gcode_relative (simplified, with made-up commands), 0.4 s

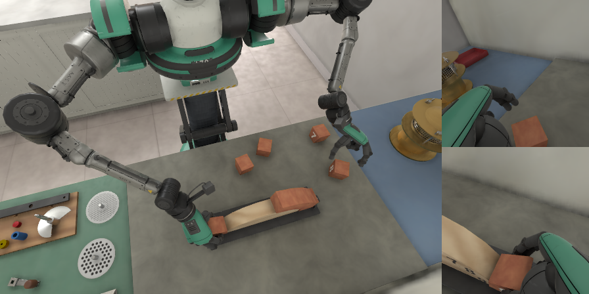R 528 -82 50, -12 42 -90, 99 1 -13, 44, tips 14 16 124, 23 75 125, 6 76 126, -10 43 56, -22 42 51. L 446 416 91, 39 -15 -91, -54 -84 -9, 78, tips 15 0 125, 24 -93 126, 6 -93 126, -10 -40 66, -21 -39 60. Base. Camera 651 -95 759, -49 13 -86, 28 96 -1

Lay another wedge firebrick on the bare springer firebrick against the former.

T1 G91 G1 X-0.5 Y-1.1 Z-7.0 A0.0 B0.0 C0.0 S29.3
T2 G91 G1 X0.0 Y0.0 Z0.0 A0.0 B0.0 C0.0 S78.0
